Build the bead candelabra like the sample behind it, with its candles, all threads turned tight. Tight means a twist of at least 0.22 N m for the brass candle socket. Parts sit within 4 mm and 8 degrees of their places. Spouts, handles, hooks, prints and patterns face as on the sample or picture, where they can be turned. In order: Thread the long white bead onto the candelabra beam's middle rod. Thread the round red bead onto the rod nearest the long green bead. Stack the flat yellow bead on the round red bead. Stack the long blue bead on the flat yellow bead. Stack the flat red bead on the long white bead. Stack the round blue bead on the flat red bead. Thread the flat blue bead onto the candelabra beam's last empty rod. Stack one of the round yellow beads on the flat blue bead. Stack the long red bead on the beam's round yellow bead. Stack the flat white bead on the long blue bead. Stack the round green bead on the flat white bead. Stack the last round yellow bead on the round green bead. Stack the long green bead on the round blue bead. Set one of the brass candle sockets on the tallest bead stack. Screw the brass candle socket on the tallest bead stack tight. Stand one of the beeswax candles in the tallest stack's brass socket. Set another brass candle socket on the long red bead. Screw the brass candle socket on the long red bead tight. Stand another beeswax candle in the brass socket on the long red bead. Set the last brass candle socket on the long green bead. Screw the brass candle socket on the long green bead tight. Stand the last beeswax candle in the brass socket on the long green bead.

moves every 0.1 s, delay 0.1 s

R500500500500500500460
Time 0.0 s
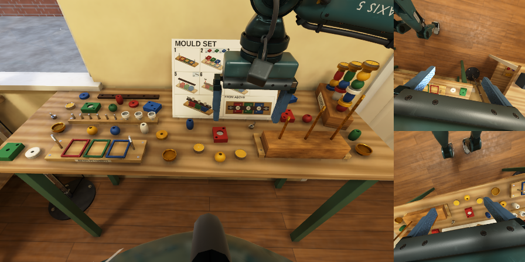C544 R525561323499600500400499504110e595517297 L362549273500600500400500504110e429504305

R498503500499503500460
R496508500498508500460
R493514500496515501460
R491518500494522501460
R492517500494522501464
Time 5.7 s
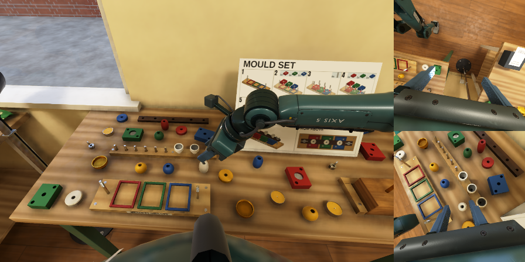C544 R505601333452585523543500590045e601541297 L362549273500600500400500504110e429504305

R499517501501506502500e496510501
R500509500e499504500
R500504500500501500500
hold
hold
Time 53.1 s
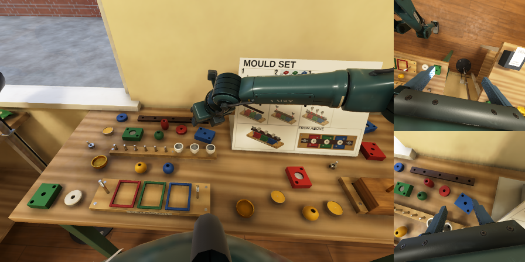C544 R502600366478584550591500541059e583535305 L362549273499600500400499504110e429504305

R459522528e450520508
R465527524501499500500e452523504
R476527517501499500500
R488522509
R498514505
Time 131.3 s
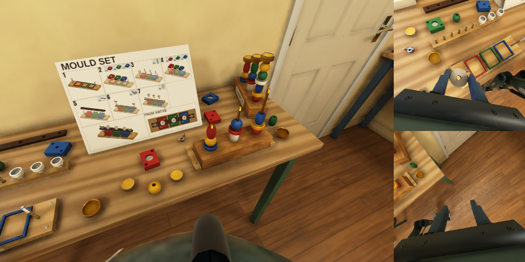C544 R635551323501597526600500496052e635532241 L337597267518583552594500467043e382534191

L548476532500510500500e500488502
L550479532500510500500e498489505
L552480532500510500500e496491508
L552481532501509499500e495495508
L553483531501508499500
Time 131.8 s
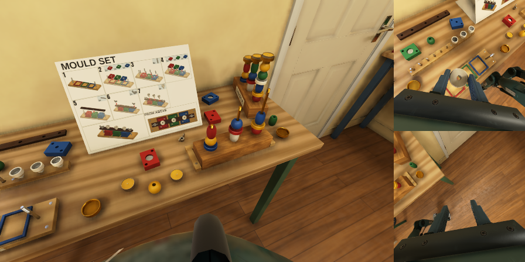C544 R635551323501597526600500496052e635532241 L362585284527583548587500451043e382527192

L554484529500507499500
L555485528500506500500
L556486527500505500500
L556487527501505499500e487500525
L557487526500504499500
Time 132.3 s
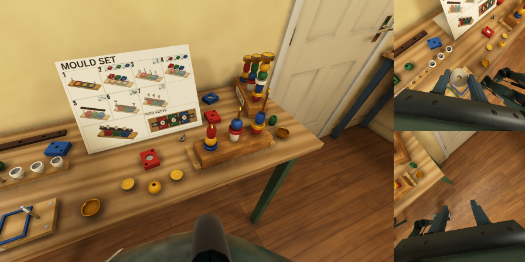C544 R635551323501597526600500496052e635532241 L390577299532583545581500441043e378523200

L557488525500503499500
L558490523500502500500
L558490522
L559490522501501499500
L559491521
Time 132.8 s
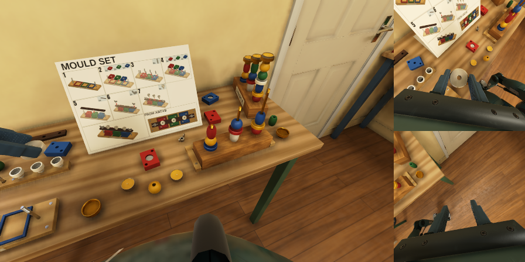C544 R635551323501597526600500496052e635532241 L419571312534583543578501437043e370525220

L559492521500500499500
L559492520
L559491520e520537588
L560491520
L561492520500500499500
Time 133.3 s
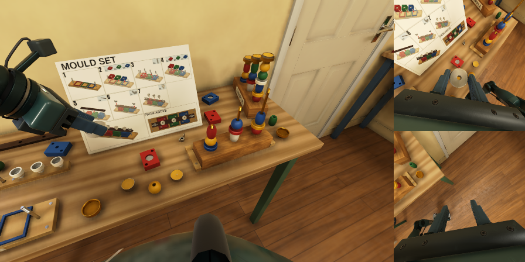C544 R635551323501597526600500496052e636532241 L449567323535583543577500437043e370543260

L561493519
L561493518
L561493517500500500500
L561493517
L561493517
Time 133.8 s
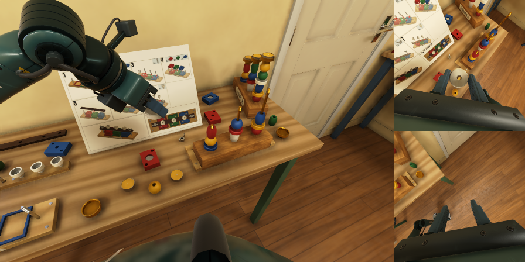C544 R635551323501597526600500496052e635532241 L481563333535583543578500437043e395549296

L561493517500500499500
L561493516500499499500
L561494516
L561495516
L560496517500500499500
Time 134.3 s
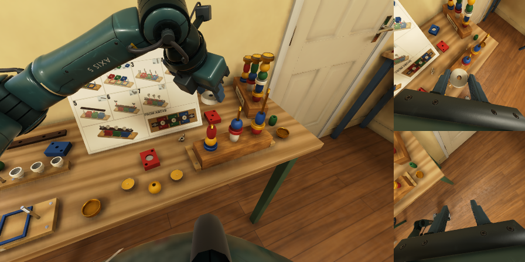C544 R635551323501597526600500496052e635532241 L512560343534583544579500438043e425545312

L559498518
L554502518
L546505518
L531507515
L517507510
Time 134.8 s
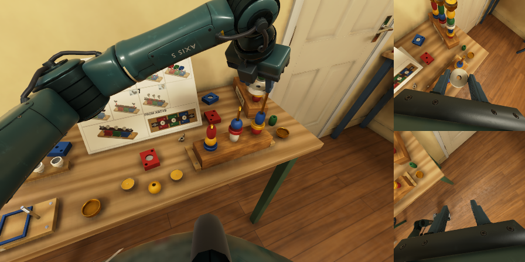C544 R635551323501597526600500496052e635532241 L540560352534583544579500439043e452540314

L506504506
hold
L500500500500499500500
hold
L500500500500500500500
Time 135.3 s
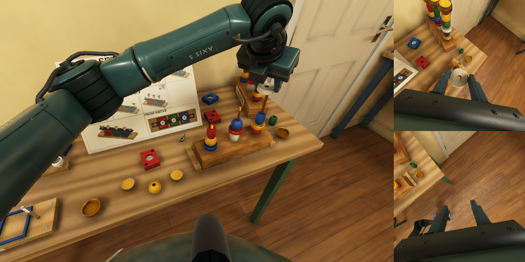C544 R635551323501597526600500496052e635532241 L545562355534583544579500439043e457540313

hold
hold
hold
L502500503
L505500506
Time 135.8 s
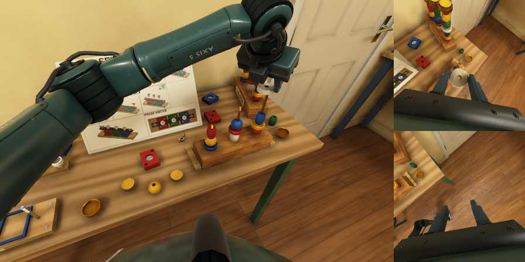C544 R635551323501597526600500496052e635532241 L545562355534583544579500439043e457540313

L509500511
L511501516
L511502517
L509503514
L506506509
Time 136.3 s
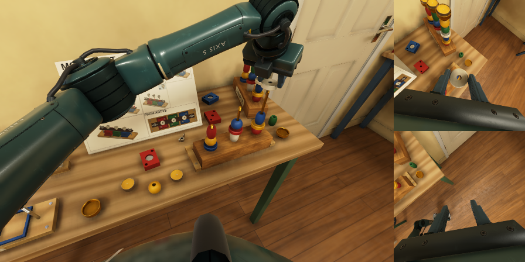C544 R635551323501597526600500496052e635532241 L550562362534583544579500439043e463538312

L503508504
L501510501
L500510500
L499511500
L500513500
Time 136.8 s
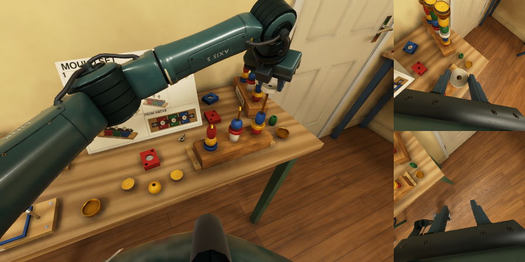C544 R635551323501597526600500496052e635532241 L551567363534583544579500439043e465540312

L500520500
L500526500
L500529500
L500529500
L500525500
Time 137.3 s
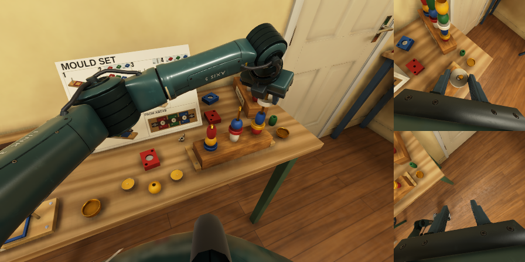C544 R635551323501597526600500496052e635532241 L551578363534583544579500439043e463546312

L500520500
L500513500
L499508500
L499504500
hold
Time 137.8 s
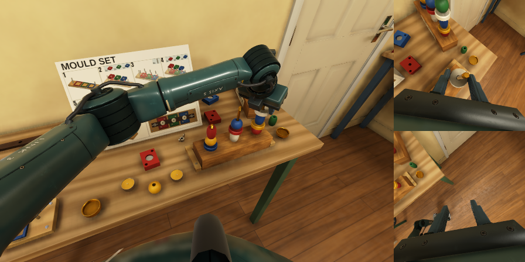C544 R635551323501597526600500496052e635532241 L551586363534583544579500439043e463550311

hold
L500500500500500500516
hold
hold
hold
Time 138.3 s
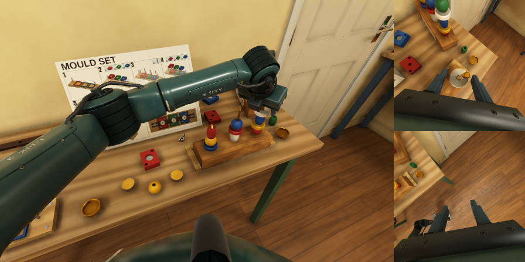C544 R635551323501597526600500496052e635532241 L551587363534583544579500439059e462551311

L500499500
L497493497
L492484493500499500492
L481474488500498500500
L469468485500497500500
